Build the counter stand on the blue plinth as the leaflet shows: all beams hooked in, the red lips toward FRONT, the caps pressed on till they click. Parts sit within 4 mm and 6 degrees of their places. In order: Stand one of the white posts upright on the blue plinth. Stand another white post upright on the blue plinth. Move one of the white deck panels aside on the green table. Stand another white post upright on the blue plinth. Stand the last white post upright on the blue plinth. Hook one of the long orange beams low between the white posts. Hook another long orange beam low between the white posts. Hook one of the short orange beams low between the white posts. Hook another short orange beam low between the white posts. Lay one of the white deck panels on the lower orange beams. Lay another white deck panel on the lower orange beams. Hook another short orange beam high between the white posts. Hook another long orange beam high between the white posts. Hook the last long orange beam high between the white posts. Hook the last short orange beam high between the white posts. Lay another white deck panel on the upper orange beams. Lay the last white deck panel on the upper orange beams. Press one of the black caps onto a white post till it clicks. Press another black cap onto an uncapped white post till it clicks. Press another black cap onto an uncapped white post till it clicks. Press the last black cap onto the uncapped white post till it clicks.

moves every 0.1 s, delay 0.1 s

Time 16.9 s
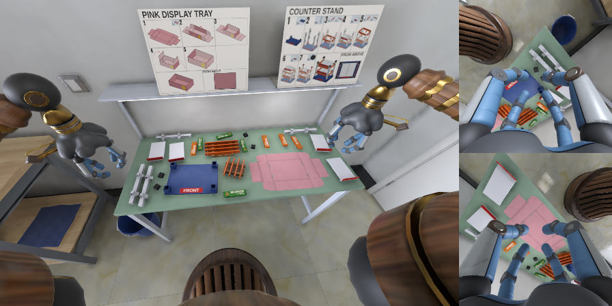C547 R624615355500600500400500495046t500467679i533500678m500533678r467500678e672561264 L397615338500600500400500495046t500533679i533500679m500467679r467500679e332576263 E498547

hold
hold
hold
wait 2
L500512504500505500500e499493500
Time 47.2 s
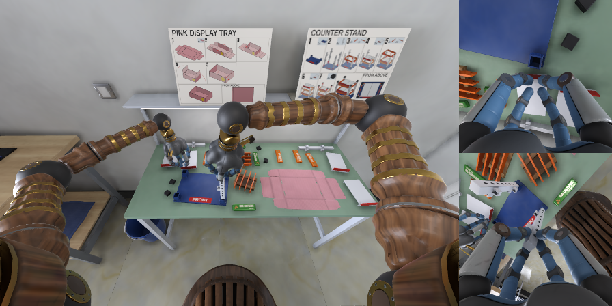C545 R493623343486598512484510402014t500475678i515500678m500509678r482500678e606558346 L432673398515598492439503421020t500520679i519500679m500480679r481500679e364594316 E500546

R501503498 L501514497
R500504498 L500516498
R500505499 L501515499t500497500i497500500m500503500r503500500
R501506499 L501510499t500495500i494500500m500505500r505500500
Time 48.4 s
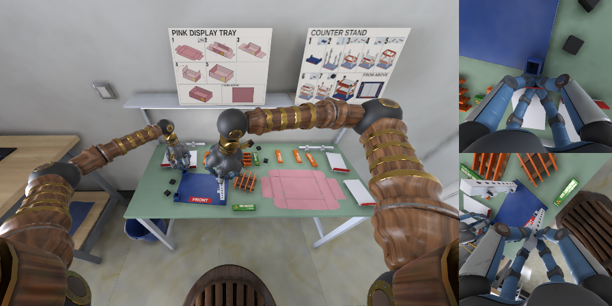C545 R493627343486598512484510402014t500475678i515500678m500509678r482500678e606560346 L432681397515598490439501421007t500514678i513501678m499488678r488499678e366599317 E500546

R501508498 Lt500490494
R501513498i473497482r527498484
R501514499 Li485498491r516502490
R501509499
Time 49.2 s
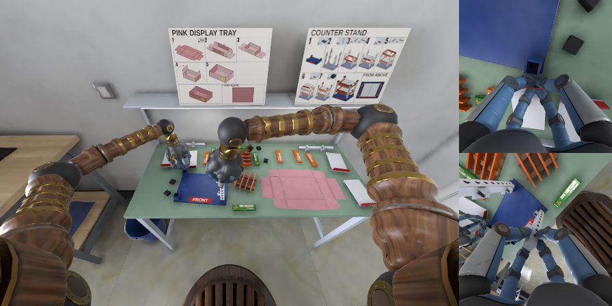C545 R493633343486598512484510402014t500475678i515500678m500509678r482500678e606565346 L432681398515598490439501421006t500513678i512501678m499488678r488499677e366599317 E500546

Rt500510495i486498492m501487492r514499493
R501500499t500501500i499500500m500499500r501500500
Rt500499500i501500500m500501500r499500500
Rt500499500i501500500m500501500r499500500
Rt500498499i502500499m500502499r499500499 Li485497491r516503490
Rt500498499i502500499m500503499r498500499
Rt500491500i514500500m500515500r489500500
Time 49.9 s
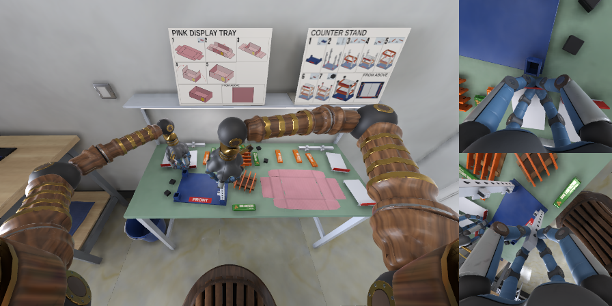C545 R493633343486598512484510402021t500471678i518500678m500511678r479500678e606565346 L432681398515598490439501421006t500513678i512501678m499488678r488499677e366599317 E500546

Ri514500500m500520500r488500500
Rt500495501m500517502r492500501
Rt500501500m500510501 Li485496492
R501492499t500503500 L500491498
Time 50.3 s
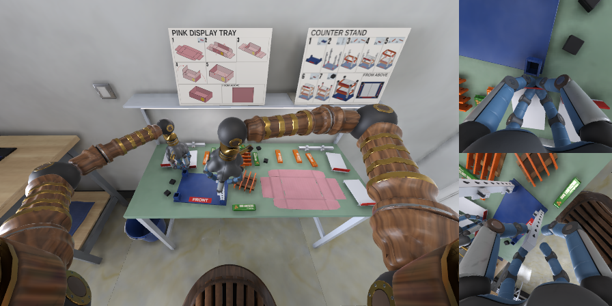C545 R493633343486598512484510402046t500464679i532500678m500530679r468500679e606565346 L432681398515598490439501421006t500513678i512501678m499488678r488499677e366599317 E500546

R501479499t500504500e500487500 L498478497e496488501
R507473502500502500500t500501500m500502500r499500499e507483496 L490468490503502500500e485483491
R519474508500507501500r499500499e519487491 L479463479505504499500e473484477
R533482515501512501500r499500500e533494483 L471468467506504499500e465489462
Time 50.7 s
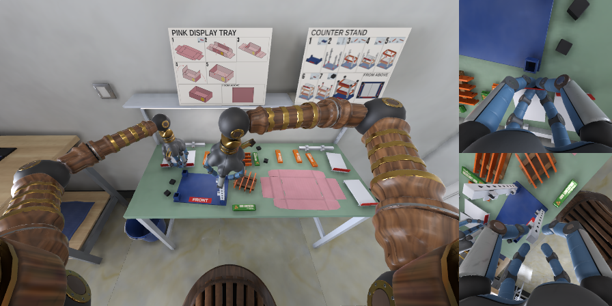C546 R497624345486598513480510403046t500467679i532500678m500532679r468500678e610558344 L427669393515599493436504423006t500513677i512501678m499488678r488499678e358592310 E500546

R546494523501517502500e544501476 L467480458505504500500e464495454
R553503529501520502500e548507471 L465490454504503500500e467500449
R555509531502521502500e545511470 L464497454503503500500e470501446
R553512531503521502500e540513470 L463503454502503501500e475502447
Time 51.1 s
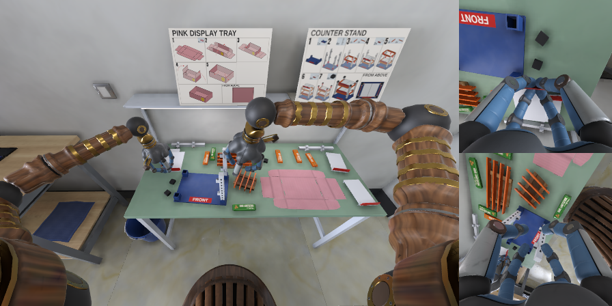C545 R518624358487597519452511413047t500467679i532500678m500533679r467500679e630560332 L411664375514599501433510427006t500513677i512501678m499488678r488499678e343591287 E500546

R551514531502521503500e536514470 L462508455501503501500t499491495i487496492m503517490e479502447
R551516532502521503500e531515471 L462513457
R552516533503521503500 L463518461498502500500
R551517532503520503500 L467519468498502501500
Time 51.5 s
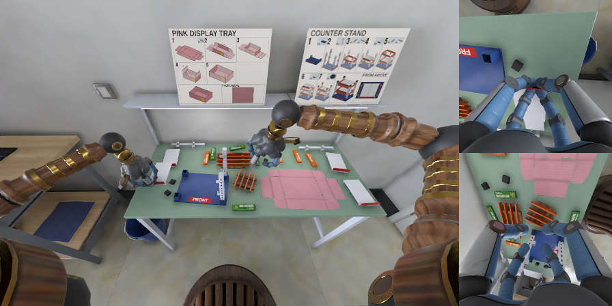C545 R540631373489596525427509432047t500467679i532500678m500533679r467500679e645567319 L395670356514599501430511429006t500513677i512501678m499488678r488499678e335593264 E500546

R551517533503520503500e521517474 L474516476498502501500t499491495i487495492m503518489r517504489
R551517533504520504500e518515475 L484514485
R550517532504520504500 L494515493
R550517532504520505500 L500515498
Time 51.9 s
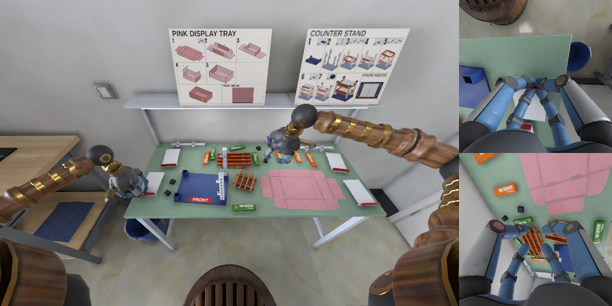C545 R562638388492595532409506458047t500467679i532500678m500533679r467500679e654575307 L387677349514599499429509431006t500513677i512500678m499488678r488499677e334595255 E500546

R550517532504519505500 L501512500t499491495
R550518532503519505500e507519484 L501508499t499491495
R550517532504520506500e505518486 L500504499t499491495
R550517532504520506500e504519487 L500502499t499491495
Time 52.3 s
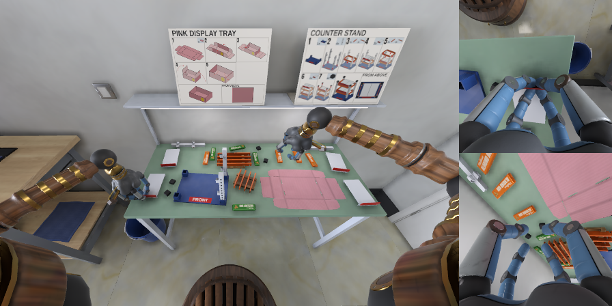C545 R584646403494593537401499487047t500467679i532500678m500533679r467500679e658584299 L387681349513599499429509430006t500513678i512501678m499488678r488499677e335598255 E500546

R549517532504519506500e500521492 Lt499491495
R549517533504519506500e498520495 Lt499491495
R549518533505519507500e496520498 Lt498491495
R549517533505519507500 Lt498491495
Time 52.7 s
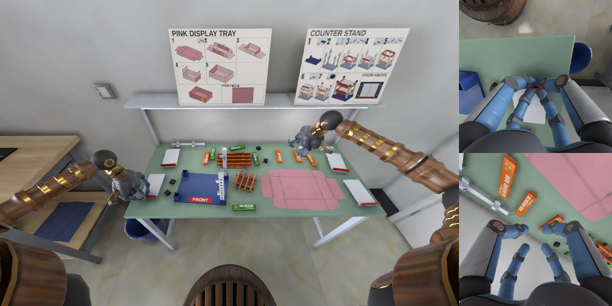C545 R606654418496590543402488515047t500467679i532500678m500533679r467500679e658592295 L387682349513599499429509430006t500513678i512501678m499488678r488499677e335598255 E500546

R549517533505519507500 Lt498491495i487494493
R548517533505518507500 Lt498491495
R548517533505518508500e489515510 Lt498491495
R548516532505518508500e488512514 Lt498491495
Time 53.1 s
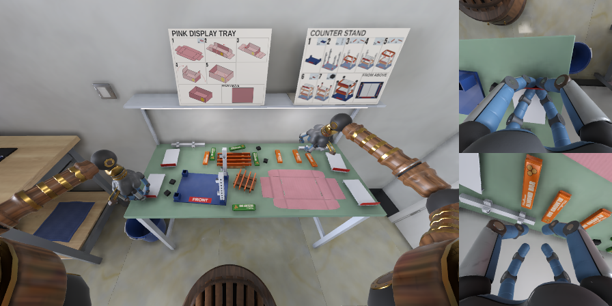C545 R628662434498587549412475541047t500467679i532500678m500533679r467500679e654600297 L387682349513599499429509430006t500513678i512500678m499488678r488499677e335598255 E500546

R547516531505518508500e486511517 Lt498491495r518504489
R540514528505516507500e485509518 L500500499t498491495
R532511523504513505500 Lt498491496
R520507514503508503500 Lt498491496
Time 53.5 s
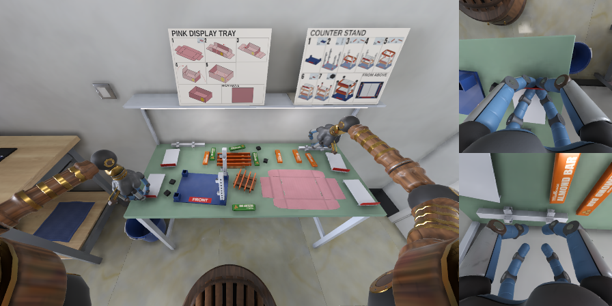C545 R647669446499585553428463558047t500467679i532500678m500533679r467500679e648603304 L386682349513599499429509430006t500513678i512500678m499488678r488499678e335598255 E500546

R507502506 Lt498491495
Lt498491495
Lt498491495
Lt498492495
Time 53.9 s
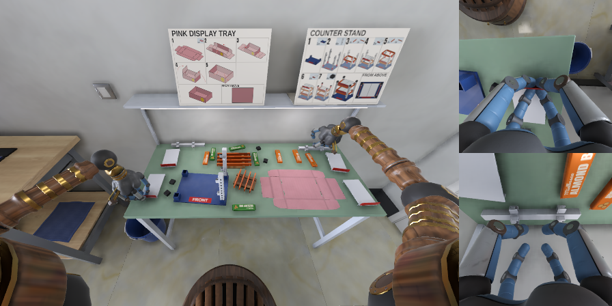C545 R649670448500584554429462560047t500467679i532500678m500533679r467500679e648604305 L387682349513599499429509430006t500513678i512500678m499488678r488499678e335598255 E500546

Lt498492495
R499499500 Lt498492495
R498498500 Lt498491495
R497498500 Lt498491495
Lt498492495
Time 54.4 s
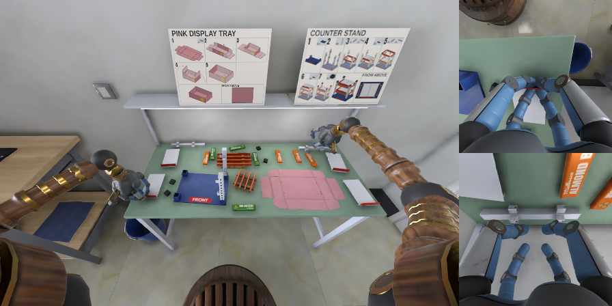C545 R648670448500584554429462559047t500467679i532500678m500533679r467500679e647604305 L387682349513599499429509430006t500513678i512500678m499488678r488499678e335598255 E500546

Lt498492495
Lt498492495
Lt498492496i489496494m503516490r516504490
Lt499496498i495497497m501508496r508502496
Lt500501500i501500500m500499500r499500500
hold
Lt500502500i502500500m500498500r498500500
Lt500502500i502499500r498501500
Lt500504500i504499500m501496500r496501500
Lt500510500i511499500m501489499r489501500
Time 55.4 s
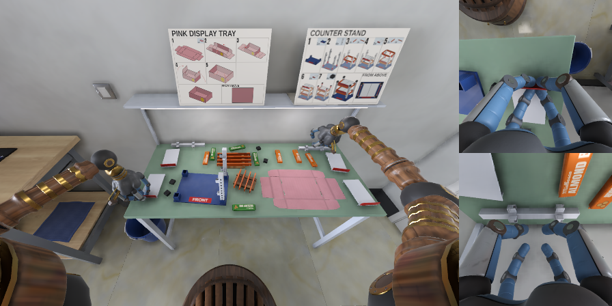C545 R648670448500584554429462559047t500467679i532500678m500533679r467500679e647604305 L387682349513599499429509430013t500517678i515501678m499484679r486499677e335598255 E500546

Lm501489500r487501501
Lt500505501i507500501m501493501r488501502
Lr490501502
R500506494496500500500 Lr492501503
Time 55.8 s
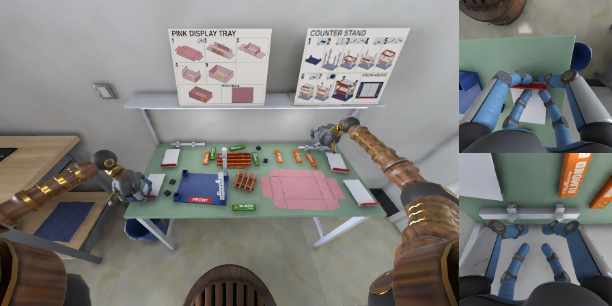C545 R648670448500584554429462559047t500467679i532500678m500533679r467500679e647604305 L387682349513599499429509430031t500525679i525500679m500475679r475500677e335598255 E500546

R500516486489500500500
R500520483486499500500 Lr495501503
R500519484487498500500
R500515495491499500500
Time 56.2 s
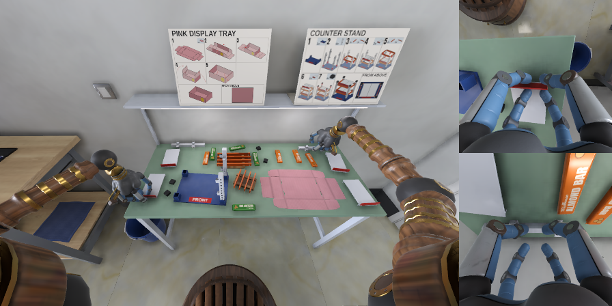C545 R648678441500592539428473564047t500467679i532500678m500533679r467500679e644602310 L387682349513599499429509430030t500525679i525500679m500475679r474500678e335598255 E500546

R499511510 Lr496500504
R499510514
R499510509
R500507503
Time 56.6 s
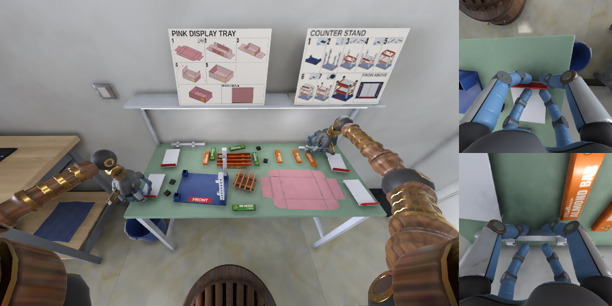C545 R648683446499593536428475565047t500467679i532500678m500533679r467500679e637602317 L386681349513599499429509430030t500525679i525500679m500475679r476500679e335597255 E500546

R500502500
Rt500499501
Rr501500500
Rt500503501i496500500m500496500r505500500
hold
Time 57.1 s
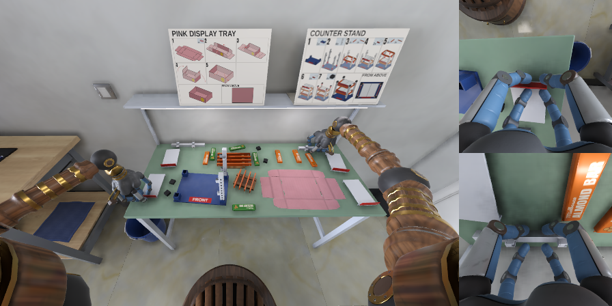C545 R648684446500593536428475565045t500469678i532500678m500533679r468500679e637602318 L386681349513599500429509430030t500525679i525500679m500475679r475500679e335598255 E500546

Rt500503501m500496500r505500500
Rt500504501i496500500m500495500r505500500
Ri496500500r505500500
Rt500498500i496500500m500495500r501500499
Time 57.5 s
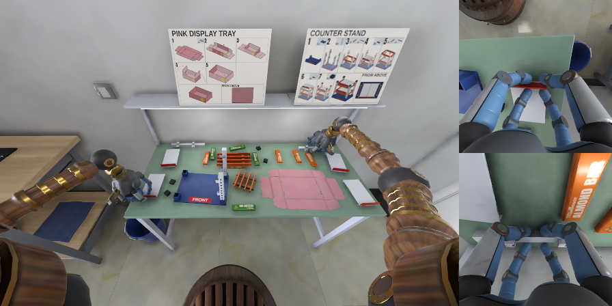C545 R648684446500593536428475565034t500474679i527500678m500528679r473500679e637602318 L386681349513599500429509430030t500525679i525500679m500475679r475500679e335597255 E500546

Ri496500500m501500500r500499499
Rt500503499i498501499m501498499r504499498
Rt500509498i492501496m501491496r511499496
R500500499t500513495i486501492m501484492r518500492
Rt500512494i483501491m501482491r519499491
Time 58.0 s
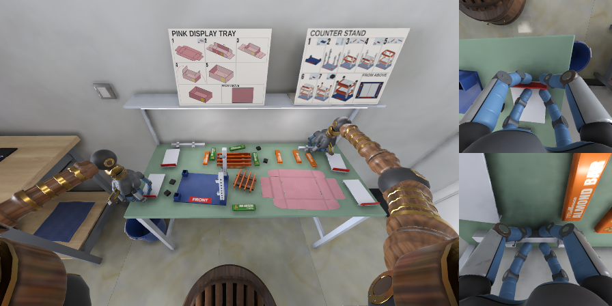C545 R648684446500593536428475565028t500477678i523498677m498524678r477502678e637603318 L386681349513599500429509430030t500525679i525500679m500475679r475500679e335597255 E500546

Rt500511494i485503493m502485492r516497492
Ri489504495r512496494
Ri489504494r513496493
hold
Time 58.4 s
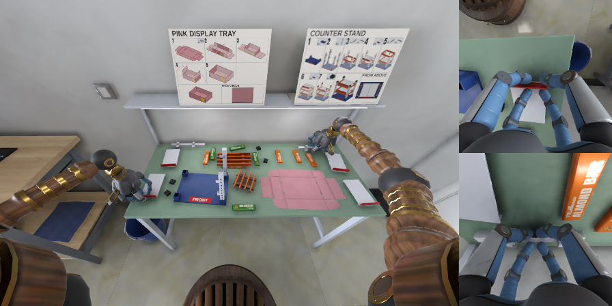C545 R648683447500593536428475565022t500479677i519496676m497520676r480504676e637602318 L386681349513599500429509430030t500525679i525500679m500475679r475500679e335597255 E500546

hold
R496491488501500502500e513498488 L501489499t500502500i502500500m500499500r492501503
R490480477502500505500 L503476500r492501502
R479468471503499509500 L516467501500501498500r498500500e498486511
R466462469503498513500 L531466502500503496500r503499498e500489518
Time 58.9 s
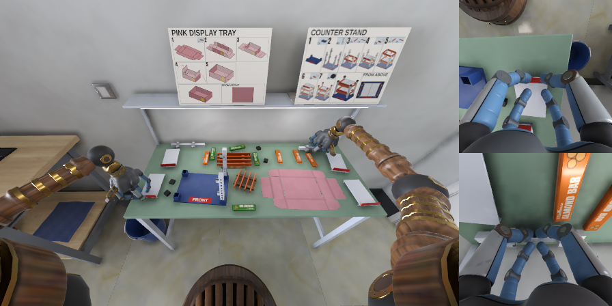C545 R643676438493592538430468564021t500480676i518495675m497520676r480504676e647603307 L389672349514599500428510431033t500527679i526500679m500474679r469501681e334593256 E500546

R457467467500498515500 L544469505501505494500r504499498e503495524
R452474467497497515500 L552472508501506493500r504500498e506500530
R449480467495496514500 L556473508500506492500r502500499e508502533
R449482466494496513500 L556474508501506492500e510503534
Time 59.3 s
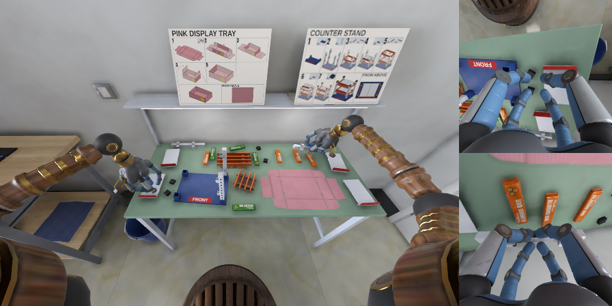C545 R622665424474590536436456563021t500480676i518495675m497520676r480504677e653606295 L411659353523597499424517437033t500527679i527500679m500474679r473500679e335592268 E500546

R449484464493496513500 L556475507502506492500e511503534
R449484463493496513500 L556474506502506492500e514504536
R449485463493496512500 L556474507502505492500e516504537
R448486463493496512500 L556475507502505492500e517503537
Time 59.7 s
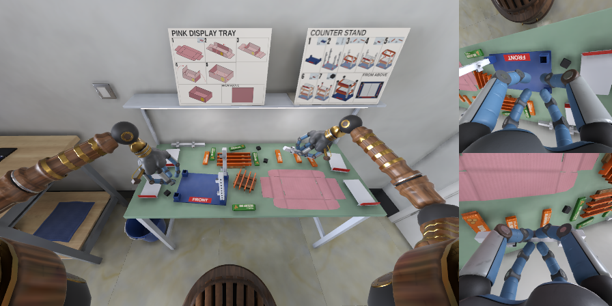C545 R599658408457587525441452565021t500480676i518495675m497520676r480504677e654611289 L437648357533594499422527444033t500527679i527500679m500474679r473500679e341592283 E500546

R449487463493496512500 L556476507502506492500e519503538
R449486463493496512500 L557475507502506492500e522503539
R449486462494496512500 L557476506503505492500e524503538
R449487461494496513500 L557476506503505492500e525502537
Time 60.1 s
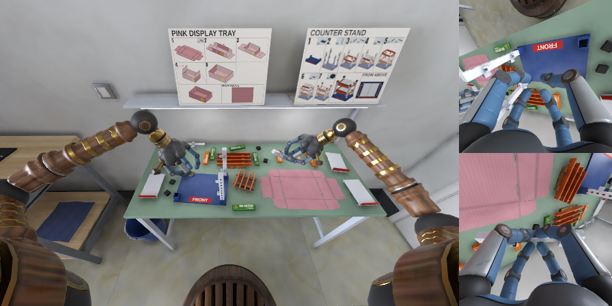C545 R577653392442580515446449567021t500480676i518495675m497520676r480504677e652617285 L462637360543590499420537452033t500527679i527500679m500474679r473500679e350592300 E500546

R449487461494496513500 L557477505503506492500e527502536
R449487462494496512500 L558478504504505492500e530502535
R450487462494496511500 L558481503504505492500e531504533
R453487463494496511500 L558482502505505492500e533504532
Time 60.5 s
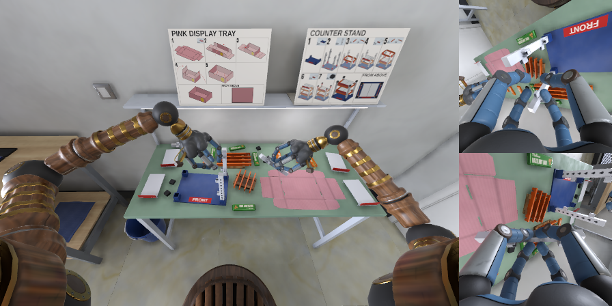C545 R555648375429570505452446569021t500480676i518495675m497520676r480504677e648626281 L488627363552586499421547461033t500527679i527500679m500474679r473500679e362592317 E500546

R461489469495497510500 L558484501505505493500e535505531
R470492477496498508500 L556486500505505493500e535504528
R483495487 L547489500504504494500e529502522
L534493499503503495500
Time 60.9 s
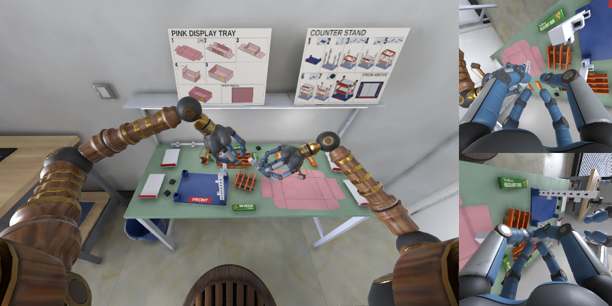C545 R541644365422562499455445571021t500480676i518495675m497520676r480504677e645632279 L513621364559581500423556470033t500527679i527500679m500474679r473500679e377592330 E500546

R499498498 L517496499
hold
hold
hold
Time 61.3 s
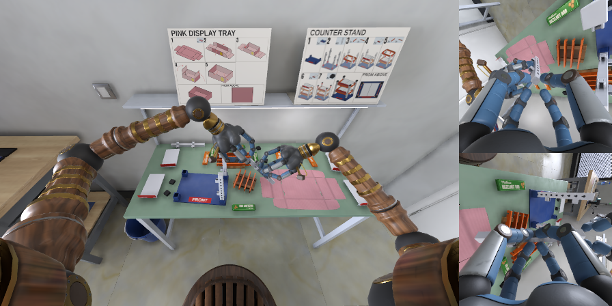C545 R541644365422562499455445571021t500480676i518495675m497520676r480504677e645632278 L517620364561579500424558472033t500527679i527500679m500474679r473500679e380592331 E500546

hold
hold
L498500500
hold
R499499498
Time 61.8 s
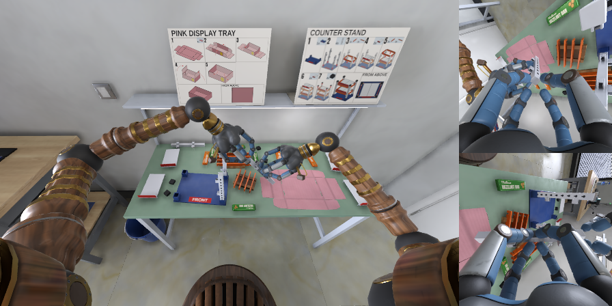C545 R541644365422562499455445571021t500480676i518495675m497520676r480504677e645632278 L517620364561579500424559472033t500527679i527500679m500474679r473500679e379593331 E500546

hold
hold
hold
L503502498498495500500
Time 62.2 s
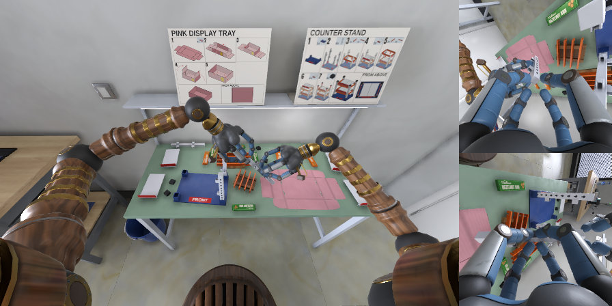C545 R541644365422562499455445571021t500480676i518495675m497520676r480504677e645632278 L517620364561579500424559472033t500527679i527500679m500474679r473500679e379593331 E500546

L507505497496491500500
L509509498497494500500
L510513499
L511515499
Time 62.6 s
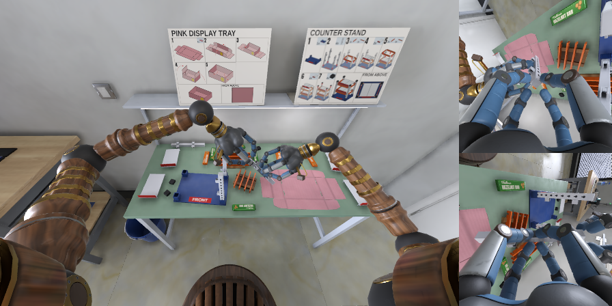C545 R541644365422562499455445571021t500480676i518495675m497520676r480504677e645632278 L521624364561579502427557463033t500527679i527500679m500474679r473500679e382595332 E500546

L511515499e510505504
L507509499
hold
hold
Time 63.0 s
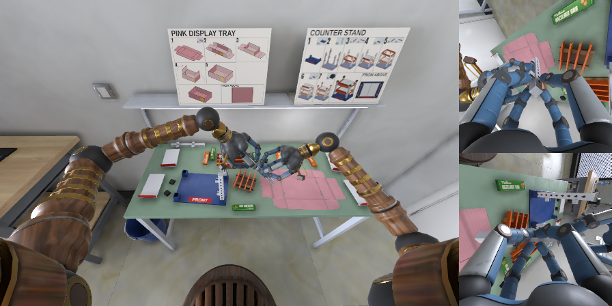C545 R541644365422562499455445571021t500480676i518495675m497520676r480504677e645632278 L525629364561579502427557463033t500527679i527500679m500474679r473500679e384596333 E500546

L498499498t500497500i497500500m500504500r503500500
Lt500495500i495500500m500506500r505500500
Lt500495500i495500500m500506500r505500500
Lt500495500i494500500m500507499r505500500
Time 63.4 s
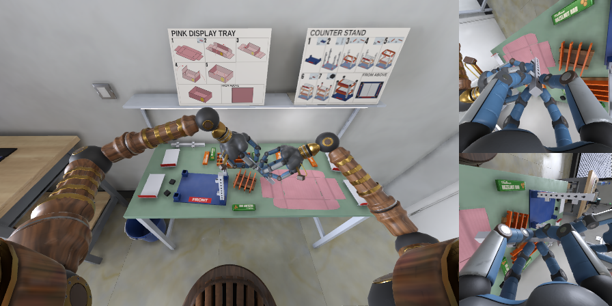C545 R541644365422562499455445571021t500480676i518495675m497520676r480504677e645632278 L524629364561579502427557463024t500522679i523500679m500479680r477500679e384596333 E500546

Lt500495500i494500500m500507499r505500500
Lt500495500i494500500m500506500r506500500
Lt500499500i494500500m500501500r506500500
Lt500500499i499500499r506500499
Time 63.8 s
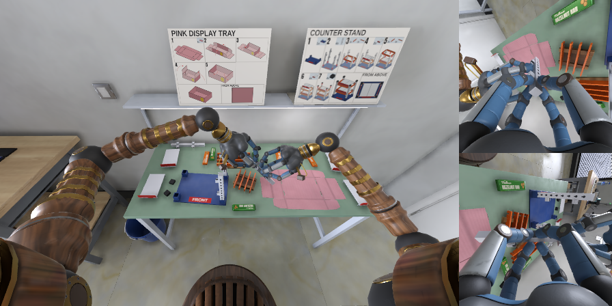C545 R542644365422562499456445571020t500480676i518495675m497520676r480504677e645632278 L524629364561579502427557463017t500519680i519500680m500483680r482500680e384596333 E500546

Lt500493497i491500495m500509495r507500496
Lt500485492i481500488m500520488r517500489
Lt500480489i472500482m500528483r524500483
Lt500485492i477500487m500523487r520500488
hold
Li478500487
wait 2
Rt500506497i493504496m503491495r511496494
Rt500498500i501504500m503499499r502496498
Rt500490502i511504503m503509502r491496501
Rt500487502i515504504m503513503r487496502
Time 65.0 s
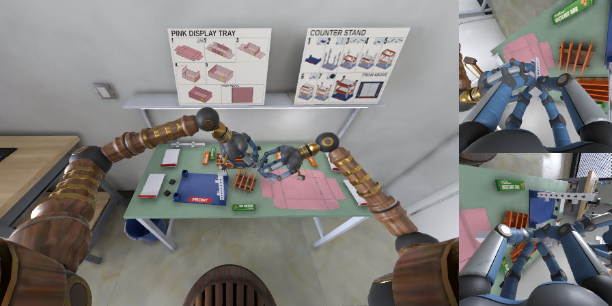C545 R541644365422562499456445571022t500479676i519495675m497520676r480504676e645632278 L524629364561579502427557463014t500518679i517500679m500484679r483500679e384596333 E500546

Rt500488502i515504504m503513503r486496503
Rt500495501i507502502m501507502r492499502
Rm500502500r498500500
Rt500501500 L499499499
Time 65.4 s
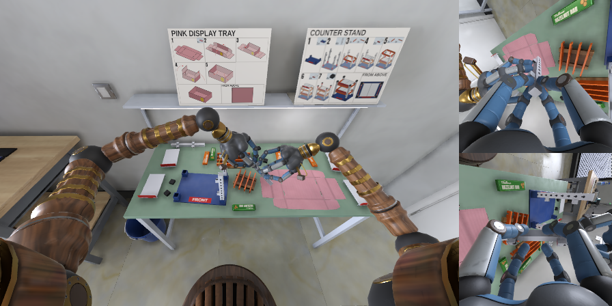C545 R541644365422562499456445571048t500466679i534500679m500533679r466500679e645632278 L524629364561579502427557463014t500517679i517500679m500484679r483500679e384596333 E500546

R504496499i499500500r501500500
R513488499
R518482499
R516479499
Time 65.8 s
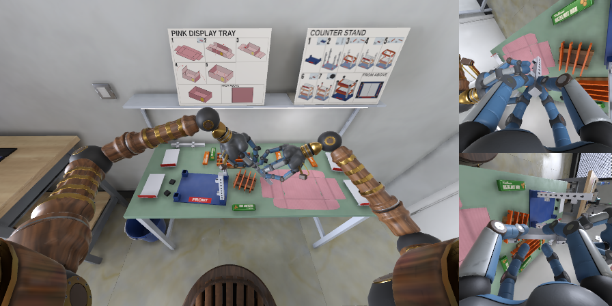C545 R546641365422562499456445571046t500467679i533500679m500533679r467500679e647630277 L524629364561579502427557463014t500517679i517500679m500484679r483500679e385596333 E500546

R510478499e508487505 L491497498499497501500
R503477499e507486508 L477495498496493504500
R499482499e504490508 L461492497493489507500t500484491i476500486m501524485r521500487
R498491498 L449490497491486510500t500483490i474500484m501527483r524500485
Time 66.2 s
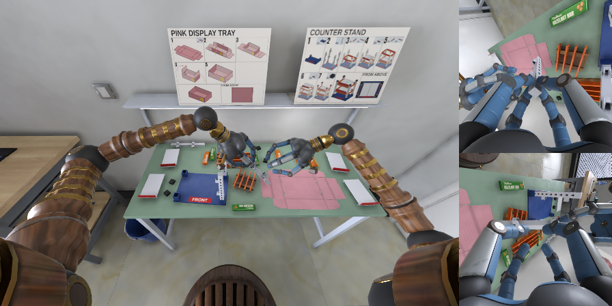C545 R549631365422562499456445571046t500467679i533500679m500533679r467500679e650624279 L518628364557582503427552455014t500517679i517500679m500484679r483500679e379592331 E500546

L443489495491484511500t500481488i471500481m501529480r526500482e472475486
R499499499 L441490493491482512500t500480488i470500480m501531480r527500482e470474483
L440491492491481512500m501531479e471474481
L440492491491481512500e472472480
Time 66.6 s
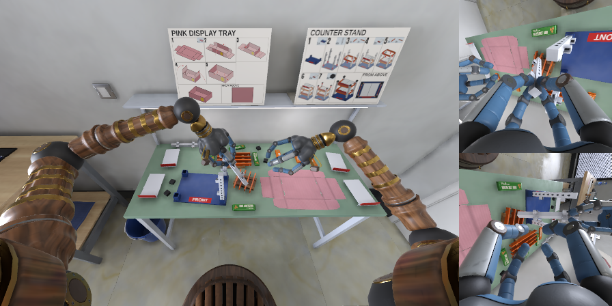C545 R549631365422562499456445571046t500467679i533500679m500533679r467500679e650624279 L493624361542591504435533432013t500517679i517500679m500484679r484500678e366582323 E500546

L441492490492480511500e472473477
L441492488493480511500e475475476
L440493487494480512500e475474474
L441494487494479512500e477474473
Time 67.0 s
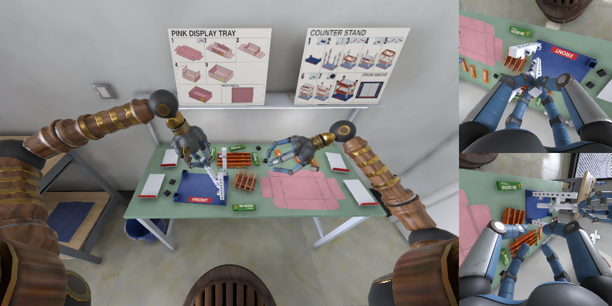C545 R549630365422562499456445571046t500467679i533500679m500533679r467500679e650624280 L466621357525597504455516412013t500517679i517500679m500484679r484500678e353570311 E500546

L442495487495479512500e478476471
L443497487496480512500e482478473
L450499488497482510500e484482474
L460499491498485508500
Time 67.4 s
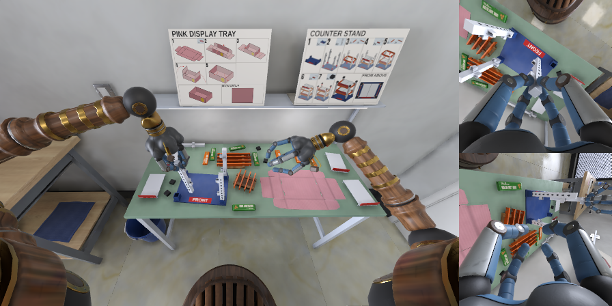C545 R549631365422562499456445571046t500467679i533500679m500533679r467500679e650624280 L441620351508600503483504402013t500517679i517500679m500484679r484500678e344562297 E500546

L474500494498491506500
L489500497
L498499499500499502500
hold
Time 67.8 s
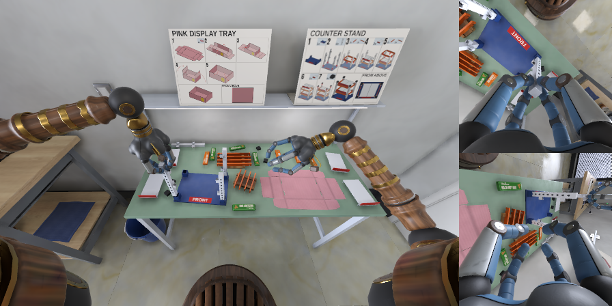C545 R549631365422562499455445571046t500467679i533500679m500533679r467500679e650624280 L432621349502600502494502400013t500517679i517500679m500484679r484500678e342559294 E500546

hold
hold
hold
R500499498 L501499499
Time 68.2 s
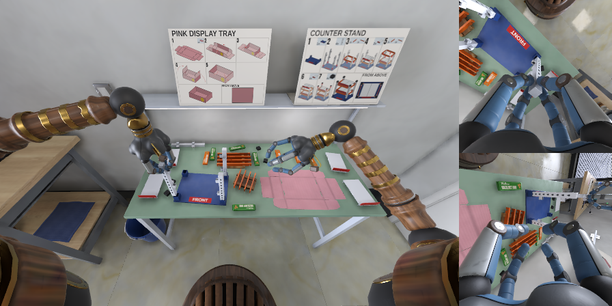C545 R549631365422562499455445571046t500467679i533500679m500533679r467500679e650624280 L432621349501600502495502400013t500517679i517500679m500484679r484500678e342559294 E500546

hold
hold
hold
R500499499 L499499499500501498500
